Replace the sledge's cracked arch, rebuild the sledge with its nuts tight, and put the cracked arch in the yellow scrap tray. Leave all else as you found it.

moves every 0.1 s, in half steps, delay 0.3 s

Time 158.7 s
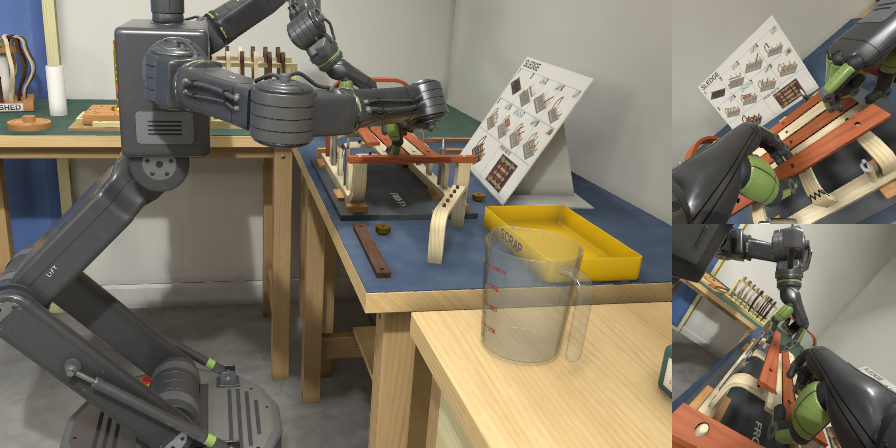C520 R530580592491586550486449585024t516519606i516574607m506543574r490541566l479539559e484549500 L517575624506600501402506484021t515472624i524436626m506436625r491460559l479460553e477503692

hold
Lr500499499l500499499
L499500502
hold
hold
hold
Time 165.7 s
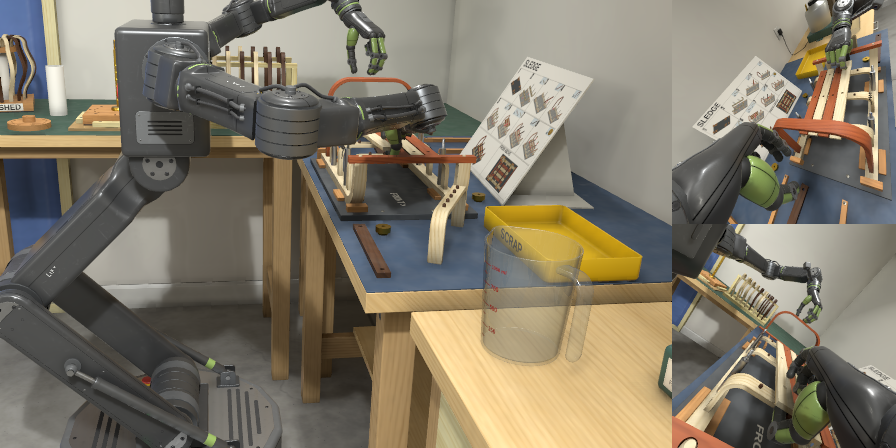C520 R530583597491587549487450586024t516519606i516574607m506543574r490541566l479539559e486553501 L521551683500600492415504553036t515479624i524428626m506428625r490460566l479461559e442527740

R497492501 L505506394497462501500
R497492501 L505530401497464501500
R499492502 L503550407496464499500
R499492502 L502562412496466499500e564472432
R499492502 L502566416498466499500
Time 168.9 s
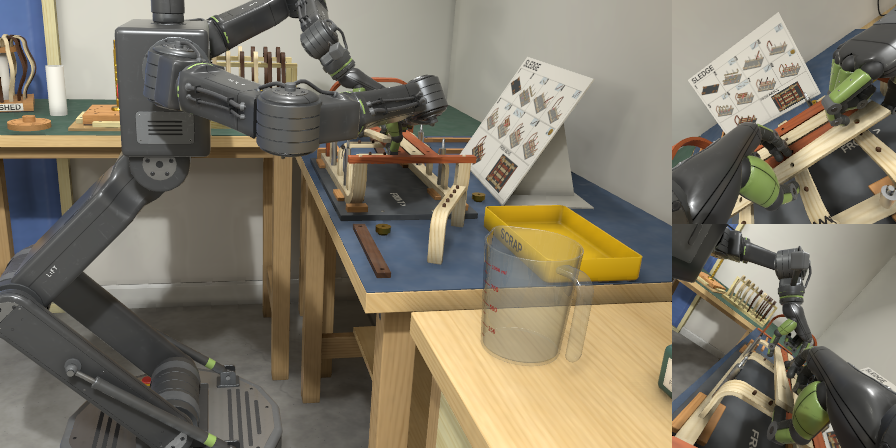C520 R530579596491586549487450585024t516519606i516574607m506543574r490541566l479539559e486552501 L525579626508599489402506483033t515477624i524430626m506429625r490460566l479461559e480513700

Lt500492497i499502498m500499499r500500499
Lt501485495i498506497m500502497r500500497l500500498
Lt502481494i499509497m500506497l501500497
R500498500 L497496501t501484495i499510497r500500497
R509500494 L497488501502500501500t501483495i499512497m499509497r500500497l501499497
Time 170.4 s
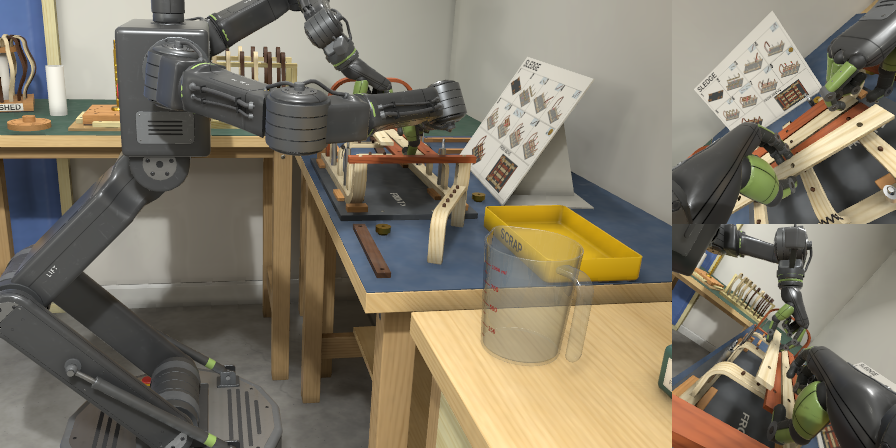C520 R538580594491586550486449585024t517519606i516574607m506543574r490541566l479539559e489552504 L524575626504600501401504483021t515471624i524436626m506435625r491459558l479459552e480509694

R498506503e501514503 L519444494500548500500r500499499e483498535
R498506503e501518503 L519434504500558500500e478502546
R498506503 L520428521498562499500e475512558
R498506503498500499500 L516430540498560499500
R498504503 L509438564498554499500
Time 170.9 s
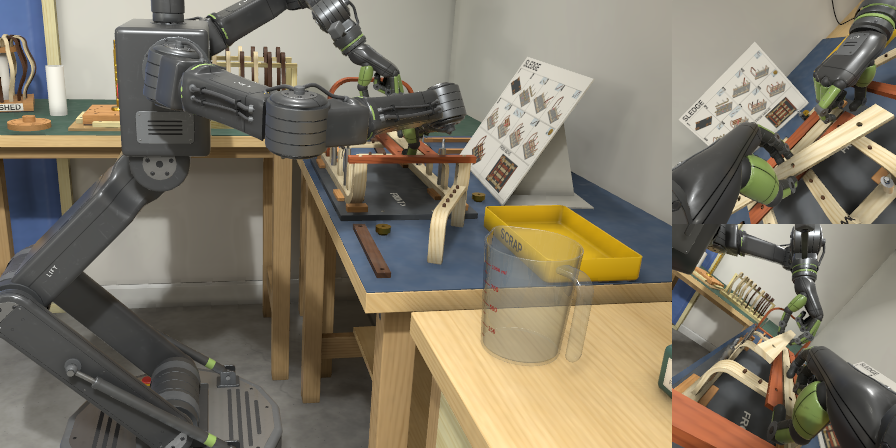C520 R538582594491586550487449585024t517519606i516574607m506543574r490541566l479539559e489553504 L528566624503600500401503512021t515471624i524436626m507435625r490458556l478458551e478508699

R496504502 L501450583500548500500
R496506502 L493462599500540500500
R497506501 L487474607500534500500
R497506501 L485480611500530500500e453534558
R496504502 L481486613502528501500e454530549
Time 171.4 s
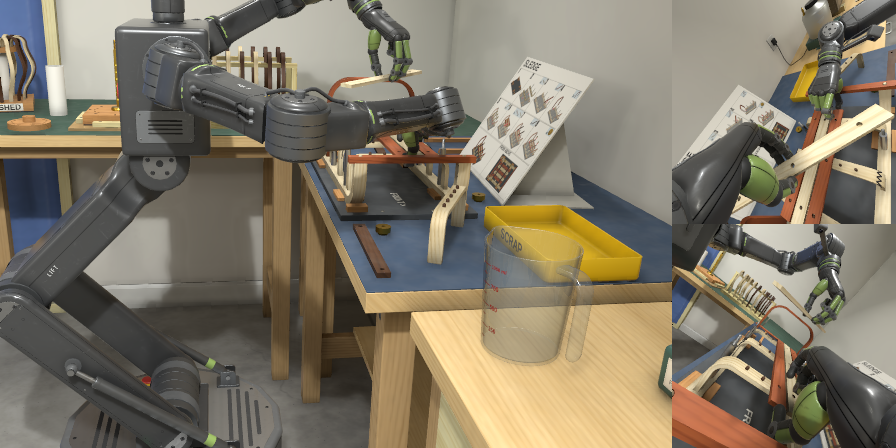C520 R538584594491587549486450585024t517519606i516574607m506543574r490541566l479539559e489555505 L531549643502600497421504561021t515471624i524436626m507435625r490458556l478458551e467517720

R496504502 L481492613502528501500e456532543
R499506502 L481500613500526500500e461532536
R499506502 L481514608500526500500e464534531
R497506501 L482532607502524501500e466536528
R497504501 L483552602502522501500e471538524
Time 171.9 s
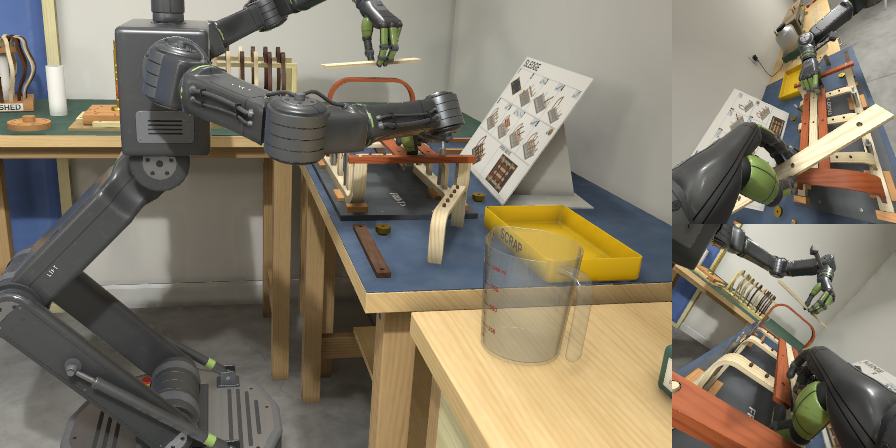C520 R538586594491587549486450586024t517519606i516574607m506543574r490541566l479539559e489556505 L526546673501600496440504580021t515471624i524436626m507435625r490458556l478458551e455526734

R498502503 L486564595500522500500e475534519
L488572589500520500500
R498498503 L487576586502518501500
R497498505 L488576584502518501500
R497498505 L488578584500518500500
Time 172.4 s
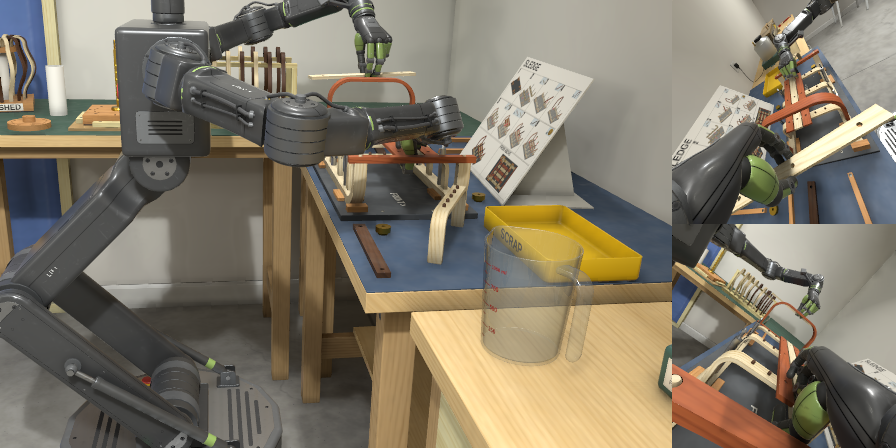C520 R537588595491587549486450586024t517519606i516574607m506543574r490541566l479539559e489557505 L523559698500600496456504590021t515471624i524436626m507435625r490458556l478458551e447534740

R498498503 L487582583500518500500
R498498503 L488582581502518501500
R497498505 L490584571502518501500t503482495i498511496m499507498e516520494
R497498505 L491586559502514501500
R498498503 L494572537501508498500
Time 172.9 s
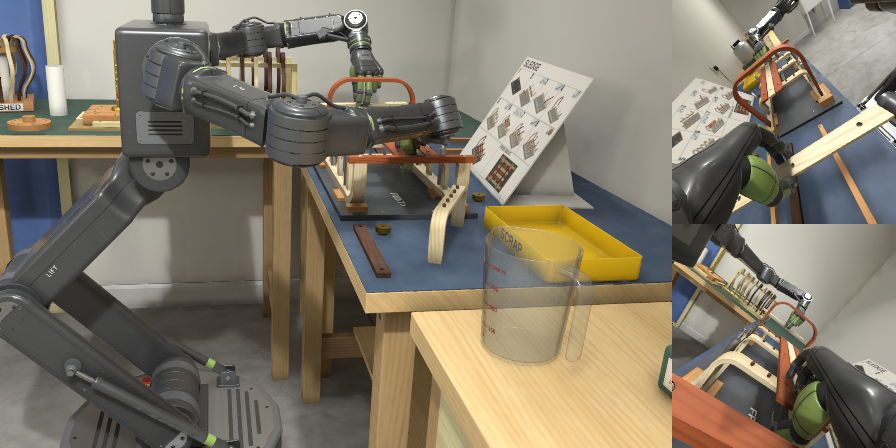C520 R537588596491587549486450586024t517519606i516574607m506543574r490541566l479539559e490557505 L519584724498600496473504596021t515471624i524436626m507435625r490458556l478458551e445545742

R498500503 L496560517501504498500
R498498503 L498542503
R498498503 L498530499
L498514499
hold
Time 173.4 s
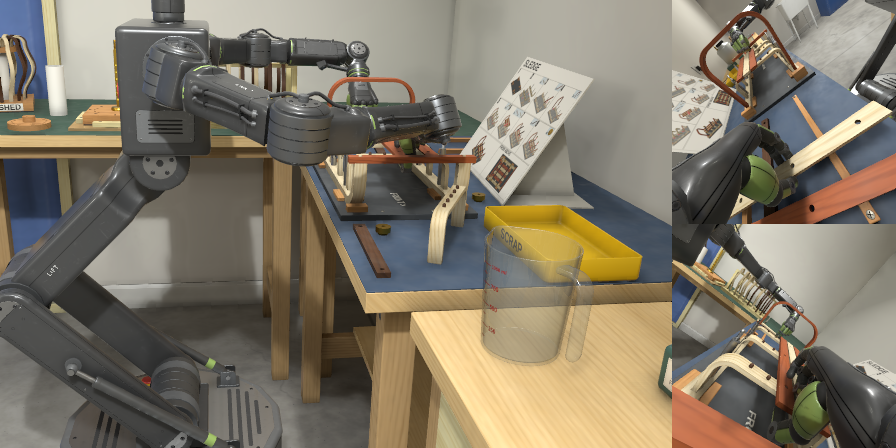C520 R537588598491587549486450586024t517519606i516574607m506543574r490541566l479539559e490557506 L518603733498600496481504598021t516472624i524436625m506436625r490458556l478458551e447551740

hold
hold
hold
L499498497
L498498496
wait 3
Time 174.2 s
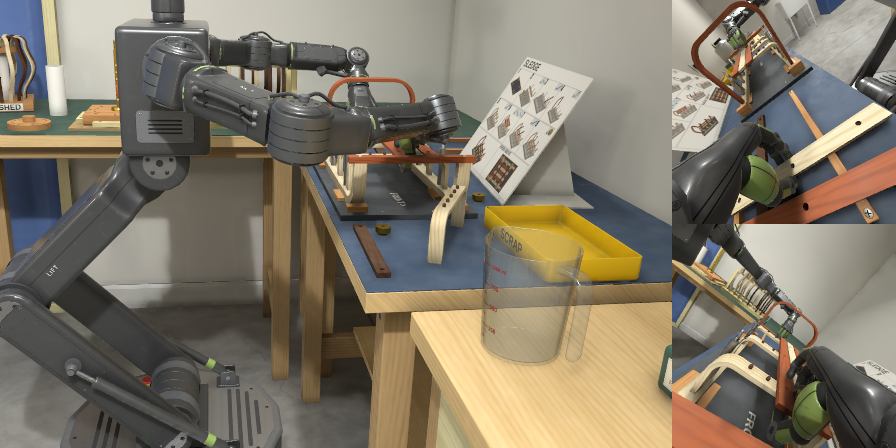C520 R537588598491587549486450586024t517519606i516574607m506543574r490541566l479539559e490557506 L518605733498600496481504598021t516472624i524436625m506436625r490458556l478458551e447552740

R497496498 Lt501490498i499505499m500503499
R497494498 Lt500499500i500501500m500501500
R498492499 Lt500502500i500498500m500498500
L498494499t500504500i500496500m500496500
R498494499 L499472497t500506500i500493500m500492500r500501502l500501501
R499494497 L500446493500498500500i500494500m500494500r500503503l501503503
R498492496 L500424478500492500500t500502500r500501506l500502505e488470506
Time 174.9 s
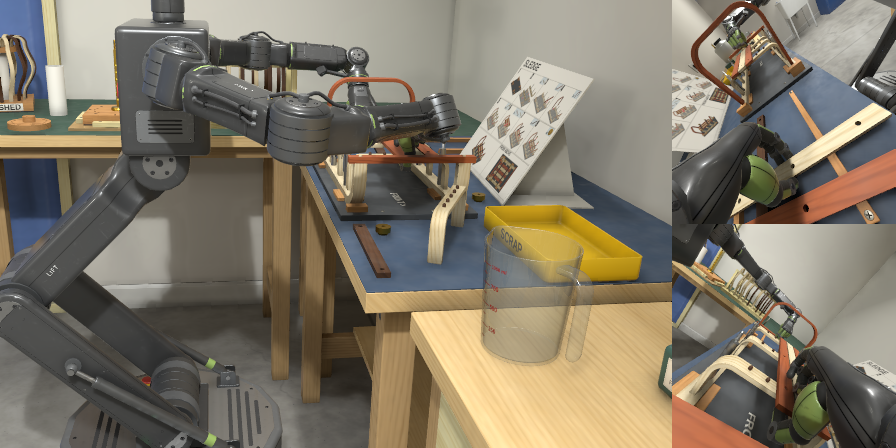C520 R537587598491587549486450586024t517519606i516574607m506543574r490541566l479539559e490557506 L518605733498600496480504598025t515474625i524434625m506434625r490458556l478458551e447552740

L502410458500482500500r500501504l500501503e480466511
R497494498 L505410440499472502500l500500502e474470509
R498494499 L507418427499466502500r500500502l501500502
R498492499 L508422418499464502500r500500502
R499492497 L509424416499462502500r500500502
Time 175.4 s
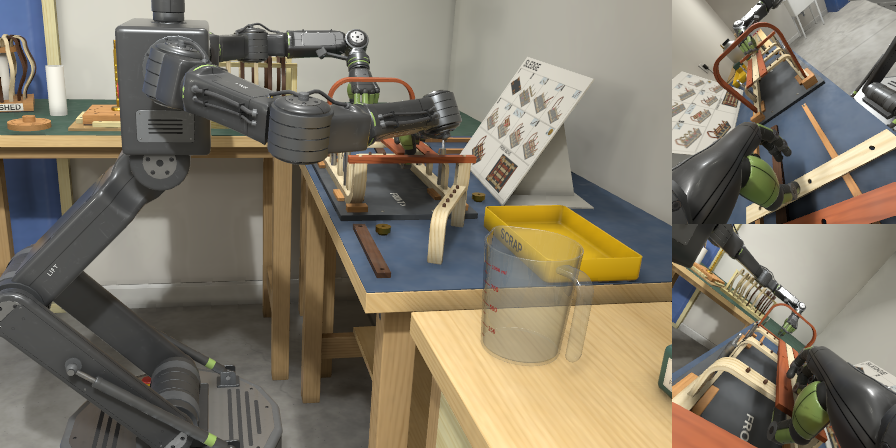C520 R537586598491587549486450586024t517519606i516574607m506543574r490541566l479539559e490556506 L519588727498600496471503596036t515479625i524428625m506428625r490460562l478461555e443545742

R499494497 L509428416498462503500r500500502l500500502
R498494499 L509428416496462502500r500500502
R498494499 L509428416497462501500l500500502e510464492
R498494499 L507430415497462501500
R498492499 L507434412497460501500
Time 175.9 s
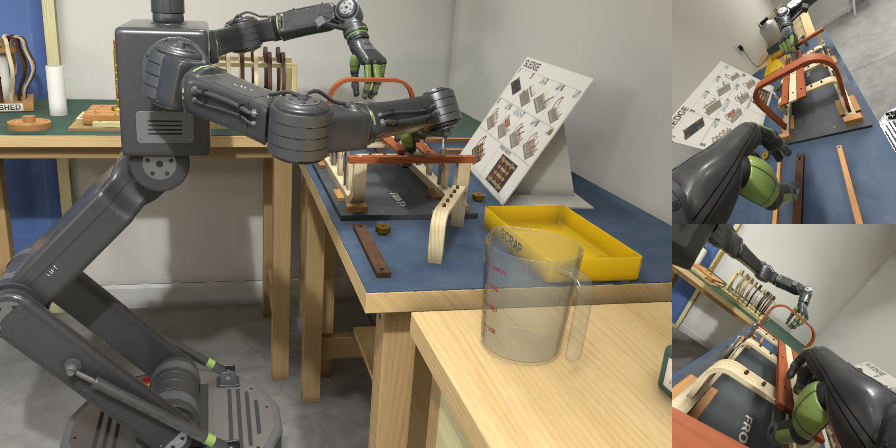C520 R537585598491587549486450586024t517519606i516574607m506543574r490541566l479539559e490556506 L521570707498600495443503582036t515479625i524428625m506428625r490460564l479461558e440540743

R498492499 L508440411497462501500
R498494499 L511452403496462502500
R498494499 L511468399496460502500
R498492499 L511488396497460501500e546452461
R497492501 L510504393496462499500e552454453
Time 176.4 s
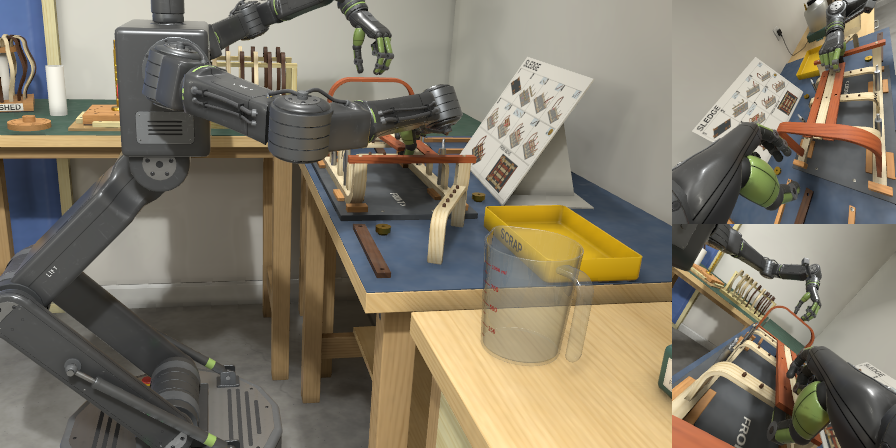C520 R537583598491587549486450586024t517519606i516574607m506543574r490541566l479539559e490556506 L525550681500600493416504554036t515479625i524428625m506428625r490460566l479461560e448527738

R497492501 L510526400496464499500e554464450
R497492501 L508548406497464501500
R497492501 L508562414498464499500
R499492502 L508568418497464498500
R499492502 L507568420496464499500
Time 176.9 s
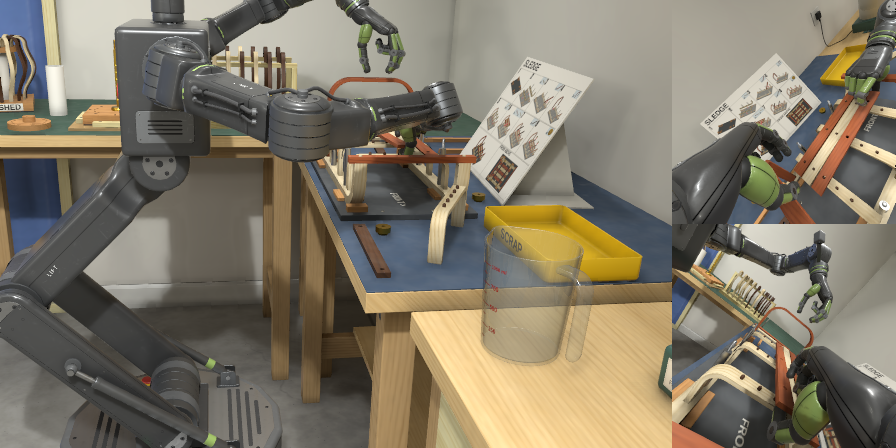C520 R537582598491587549486450586024t517519606i516574607m506543574r490541566l479539559e490555506 L528551656502600490403505524036t515479625i524428625m506428625r490460566l479461560e459518728

R497492501 L505564426496468499500
R497492501 L505552440498474499500e548504431
R499492502 L502536458498480499500e533502445
R498494503 L499518480
hold
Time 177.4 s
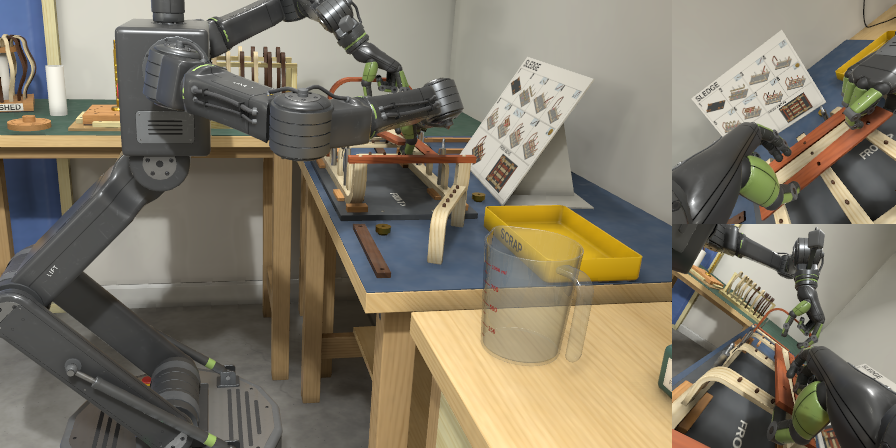C520 R537580597491587549486450585024t517519606i516574607m506543574r490541566l479539559e490554506 L531570631506599490401505490036t515479625i524428625m506428625r490460566l479461560e479517704

hold
hold
R497498501
hold
L499498502
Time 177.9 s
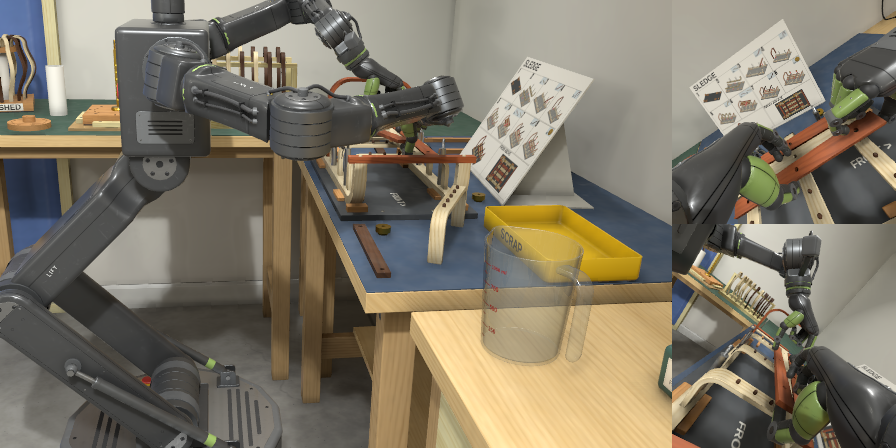C520 R537580598491587549486450586024t517519606i516574607m506543574r490541566l479539559e491554506 L532574627507599490402506483036t515479625i524428625m506428625r490460566l479461560e481517701

R496496502 L499498504
hold
hold
hold
L496508502
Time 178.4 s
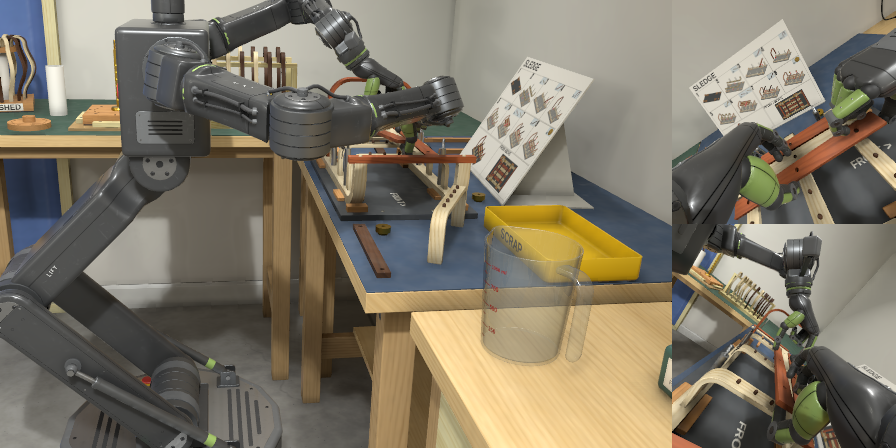C520 R537580598491587549486450585024t517519606i516574607m506543574r490541566l479539559e490554506 L532574627507599490402506483036t515479625i524428625m506428625r490460566l479461560e481517701

L496520502
L498524503
R498498503 L498520503
L498510503
hold
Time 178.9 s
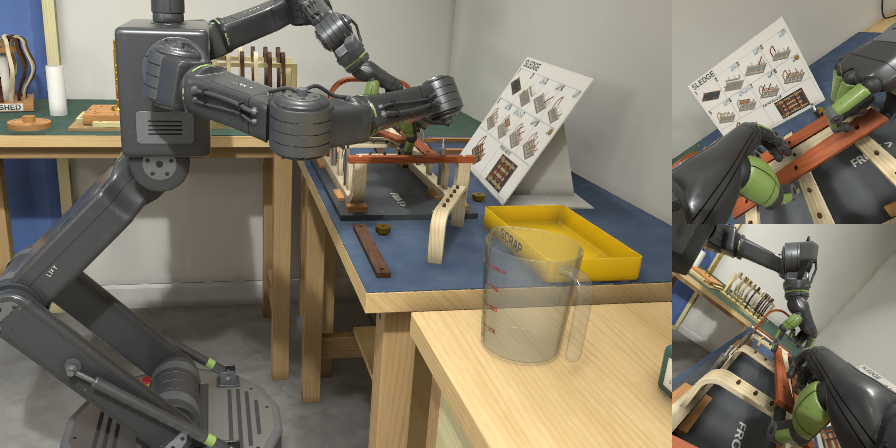C520 R537580598491587549486450585024t517519606i516574607m506543574r490541566l479539559e490554506 L532577627507599490402506483036t515479625i524428625m506428625r490460566l479461560e482519701

L497498501
hold
Lt500493500i500506500m500505500
Lt500487500i500512500m500511500
Lt500487500i500512500m500511500
Lt500499499i500501499m500502500
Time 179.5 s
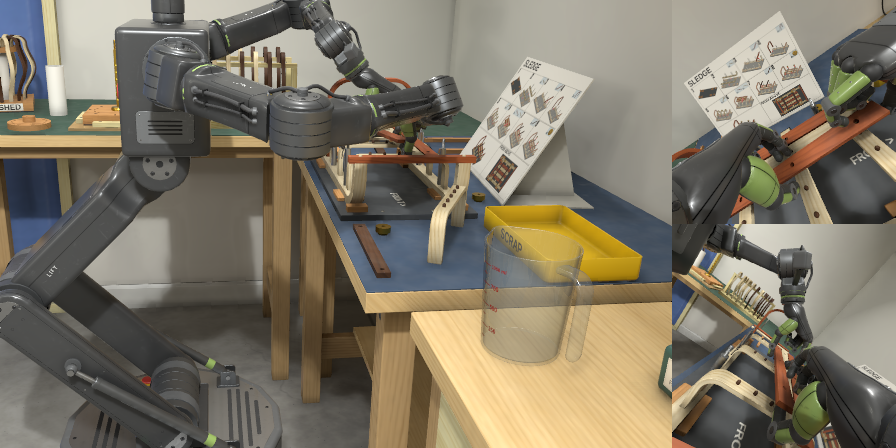C520 R537580598491587549486450585024t517519606i516574607m506543574r490541566l479539559e490554506 L532579627507599490402506483033t515477625i524429625m506429625r490460566l479461560e482520701

Lt501492497i499502498m500500498r500500499l500500499
Lt501484494i498505497m500503497r500500497l501500497
Lt502481494i498508498m500506497
Lt501483495i499509498r500500497l501499497
R500498500 Li499511497m500508497r500500497
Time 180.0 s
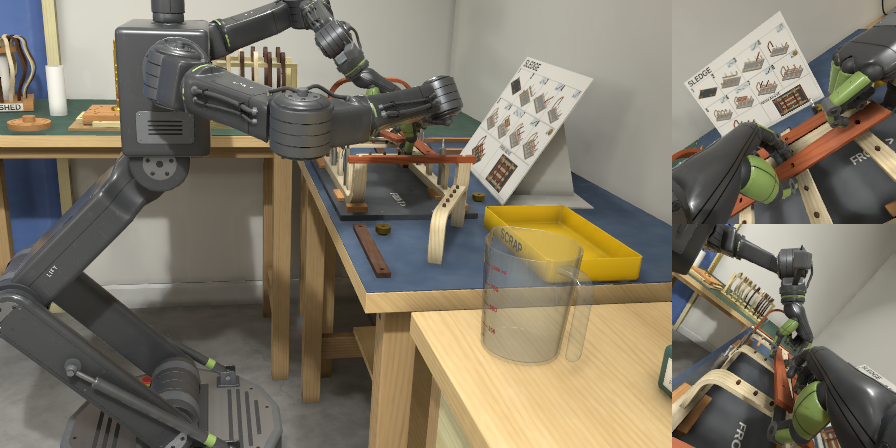C520 R537580598491587549486450585024t517519606i516574607m506543574r490541566l479539559e490554506 L532579627507599490402506483022t515471624i524434625m506434625r490460565l479461558e482520701

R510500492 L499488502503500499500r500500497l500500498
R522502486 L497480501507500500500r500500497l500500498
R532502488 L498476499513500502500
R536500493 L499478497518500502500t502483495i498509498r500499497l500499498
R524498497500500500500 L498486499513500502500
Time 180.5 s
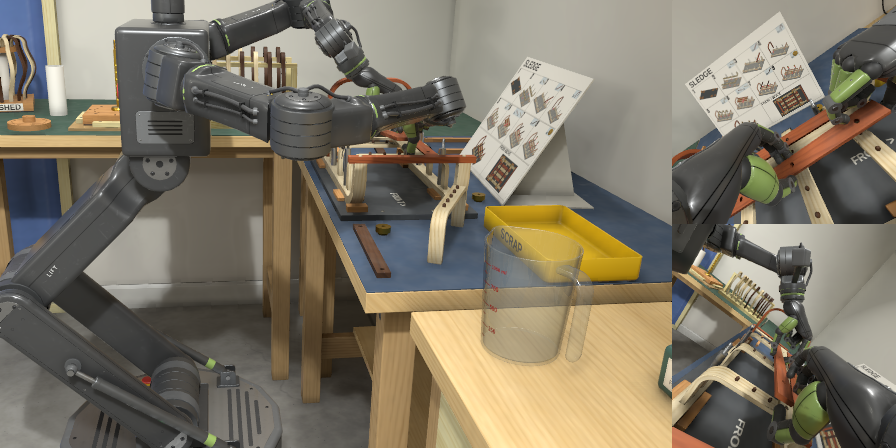C520 R539580596491587549486450585024t517519606i516574607m506543574r490541566l479539559e491555507 L532578628507599492402506483021t515470624i524435625m506434624r490460560l479460554e482519700

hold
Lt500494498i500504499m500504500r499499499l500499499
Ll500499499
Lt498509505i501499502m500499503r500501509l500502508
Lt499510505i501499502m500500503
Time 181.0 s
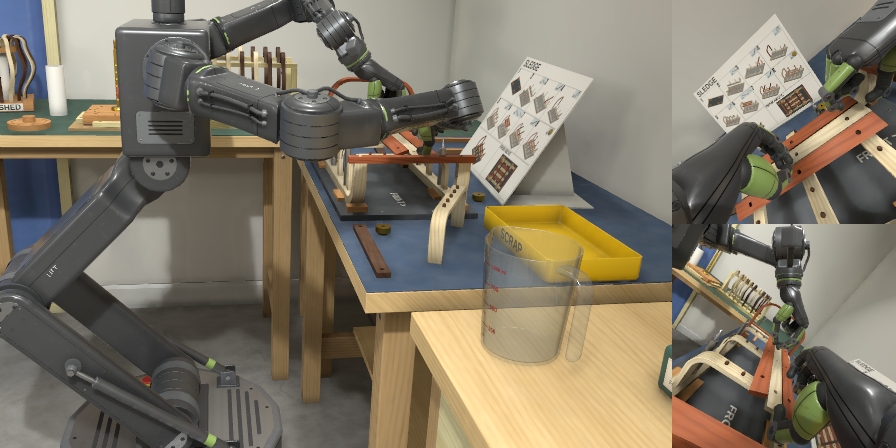C520 R545580595491586550486450585024t517519606i516574607m506543574r490541566l479539559e494555510 L532575627506600501401506484000t517454620i522443623m506442622r490459557l478459552e483515696

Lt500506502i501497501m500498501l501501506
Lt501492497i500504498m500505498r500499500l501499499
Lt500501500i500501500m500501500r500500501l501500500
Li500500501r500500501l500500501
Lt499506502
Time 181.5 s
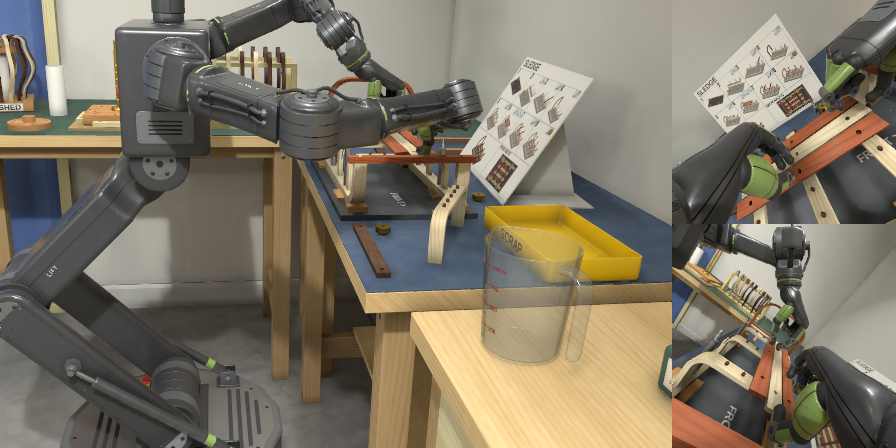C520 R545580595491586550486450585024t517519606i516574607m506543574r490541566l479539559e494555510 L532575627506600501401506484005t515462623i524442625m506442624r490460566l479461560e483516696

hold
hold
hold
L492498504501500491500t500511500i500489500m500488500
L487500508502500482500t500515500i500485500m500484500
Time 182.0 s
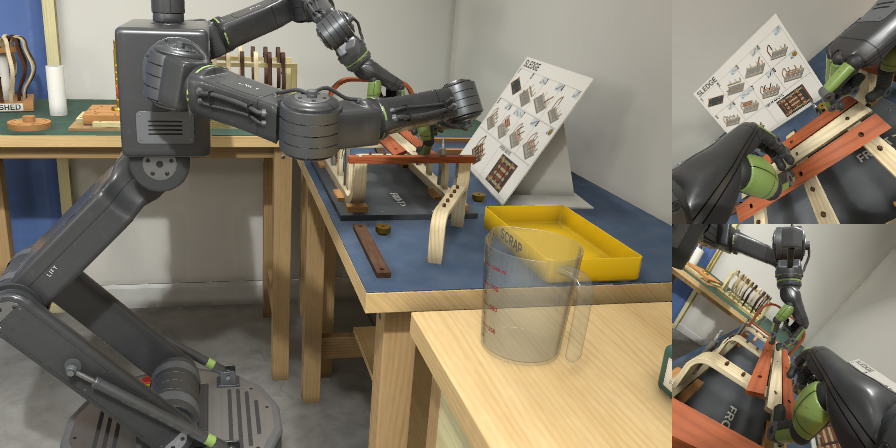C520 R545580595491586550486450585024t517519606i516574607m506543574r490541566l479539559e494555510 L532575627506600501401506484006t515464624i524443625m506443625r490460566l479461560e483516696

L486502510503500478500i500487500
L487502508503500478500
L487502508504500481500
L487502508504500481500
L487504508503500478500
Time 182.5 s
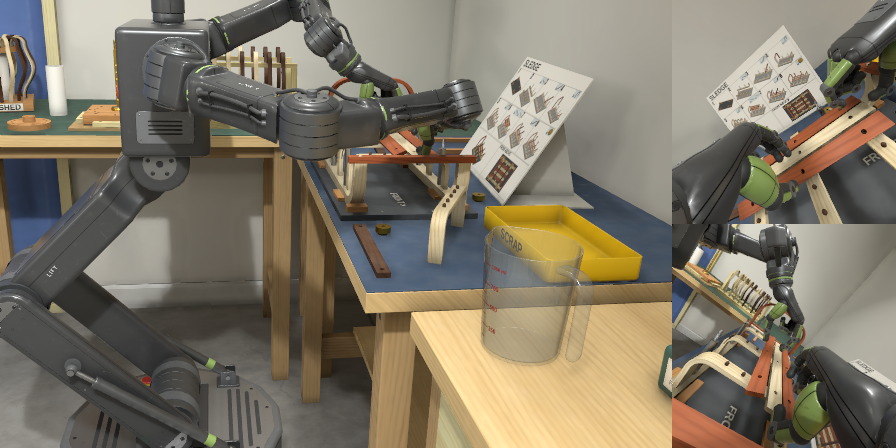C520 R545580595491586550486450585024t517519606i516574607m506543574r490541566l479539559e494555510 L530575629521598503403521484036t515478624i524428625m506428625r490460566l479461560e482515697

L487504508503498478500
L487504508504498481500e503498488
L487502508502500482500e502496489
L491500506502500487500
L495500504501500496500
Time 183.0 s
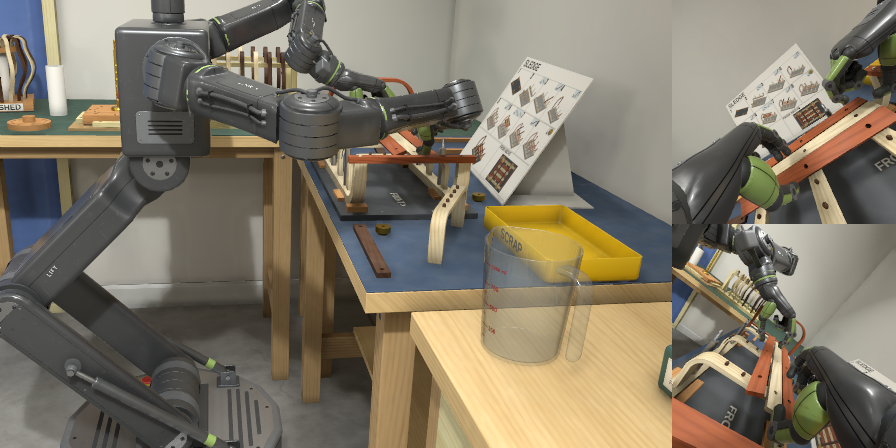C520 R545580595491586550487450585024t517519606i516574607m506543574r490541566l479539559e494555510 L528577631539592506409539484037t515479624i524427625m506427625r490460566l479461560e483515696

hold
L499498502
L499498502
L503508502502500501500
L507518505
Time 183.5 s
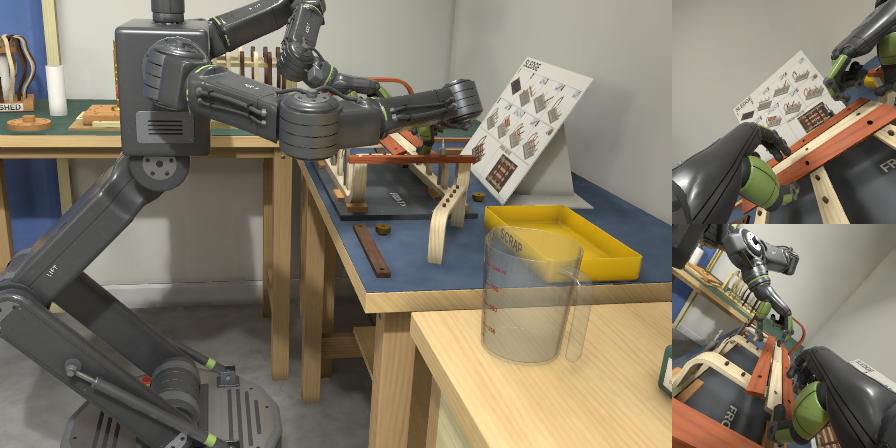C520 R545580595491586550486450585024t517519606i516574607m506543574r490541566l479539559e494555510 L527577631544590507412544485037t515479624i524427625m506427625r490460566l479461560e483515695

L507522505
L507520505
L503510502
hold
hold
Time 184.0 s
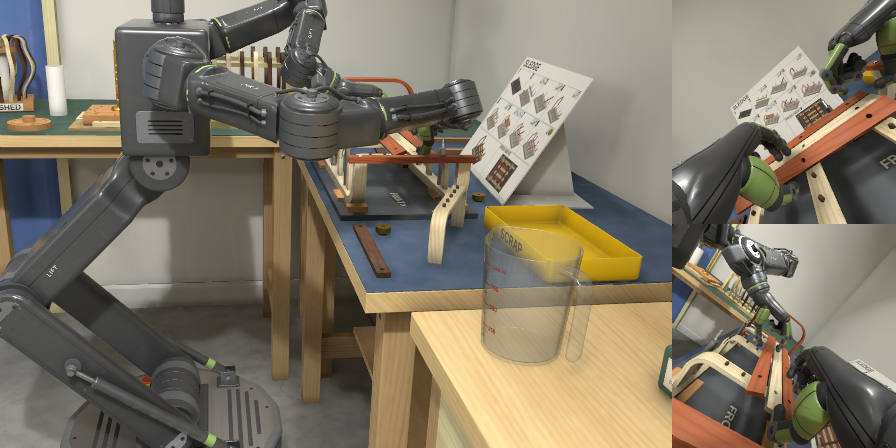C520 R545580595491586550486450585024t517519606i516574607m506543574r490541566l479539559e494555510 L529581632543590507411544485037t515479624i524427625m506427625r490460566l479461560e484518695

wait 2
L499498502500498500500t500488500i500512500m500511500
hold
Lt500488500i500513500m500512500
Lt501497499i500502499m500500499
Lt501489497i499505498m500502498r500500498l500500498
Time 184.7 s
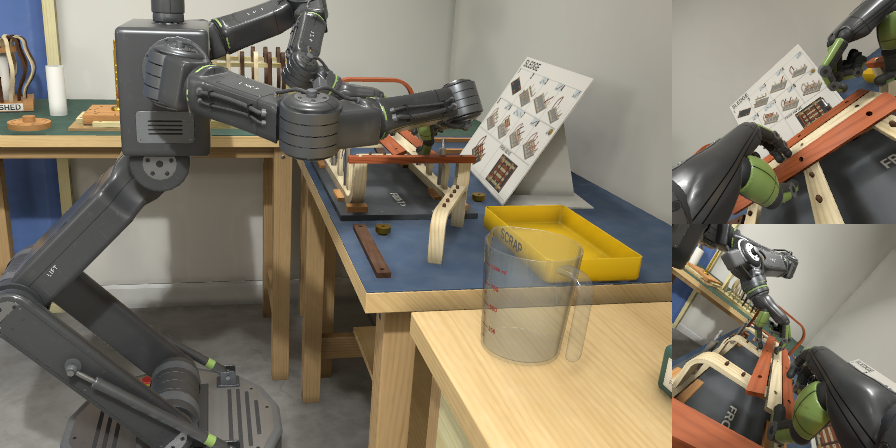C520 R545580595491586550486450585024t517519606i516574607m506543574r490541566l479539559e494555510 L530582632543590508412544484023t515472625i524435626m506434625r490460566l479461560e485518694

Lt502482494i498508497m500506497r500500497
Lt502481494i498510497m499508497r500500497l501500497
L499496502t502481494i498512497m499510497r500500497
L499490502499500502500i498512496r500500497l501499497
L499482502498500506500r500500497
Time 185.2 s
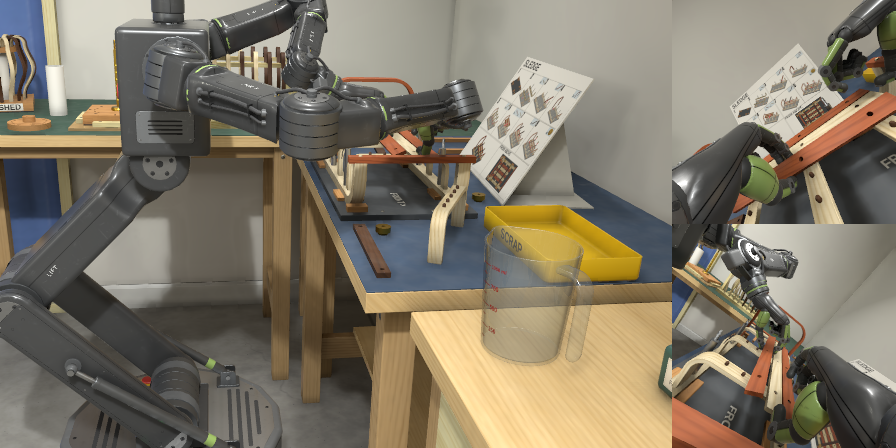C520 R545580595491586550486450585024t517519606i516574607m506543574r490541566l479539559e494555510 L530582632543590508411544484021t515471624i524435626m506435625r490460564l479461558e485518694

L499480502497500515500r500500497l500500498
L501484503497500522500i499511497r500500497l500500498e487484515
L501486503495502525500
L501486503495500525500t502480494r500499498l500499498
L501486503496500524500
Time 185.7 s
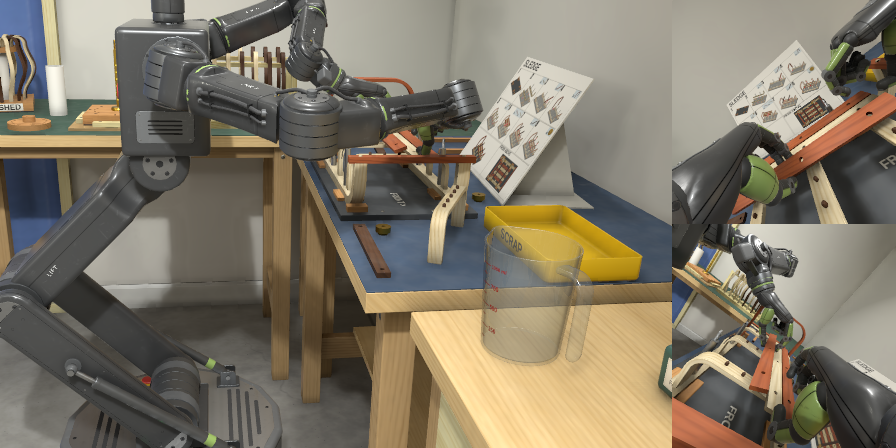C520 R545580595491586550486450585024t517519606i516574607m506543574r490541566l479539559e494555510 L530579632533594506407534484021t515472624i524436626m506436625r490460559l479460554e483516697

L502484501496500524500
L502486501495500525500r499499499l500499499
L500488500494502523500
L497492501497502512500
L496496502499500504500r500498499
